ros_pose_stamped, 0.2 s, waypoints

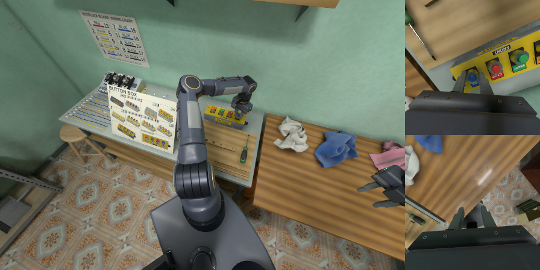R 523 -117 1037, 0 0 -100, -8 -100 0, 39. L 505 477 861, 0 0 -100, -18 98 0, 29. Base. Head 60 55. Camera 9 63 1531, 29 49 -82, 86 -50 0
right_pose: {position: {x: 0.5232, y: -0.1170, z: 1.0365}, orientation: {x: -0.999, y: 0.038, z: 0.000, w: 0.001}}
right_gripper: {position: 0.0391}
left_pose: {position: {x: 0.5048, y: 0.4767, z: 0.8609}, orientation: {x: 0.088, y: -0.996, z: -0.001, w: 0.001}}
left_gripper: {position: 0.0290}
base: {forward: 0.0000, left: 0.0000, turn_left: 0.000}
head: {pan: 1.043, tilt: 0.964}

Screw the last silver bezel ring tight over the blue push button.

right_pose: {position: {x: 0.5232, y: -0.1177, z: 1.0363}, orientation: {x: -0.999, y: 0.033, z: 0.000, w: 0.000}}
left_pose: {position: {x: 0.5053, y: 0.4766, z: 0.8615}, orientation: {x: 0.090, y: -0.996, z: -0.001, w: 0.002}}
left_gripper: {position: 0.0412}
base: {forward: -0.0001, left: 0.0000, turn_left: 0.000}
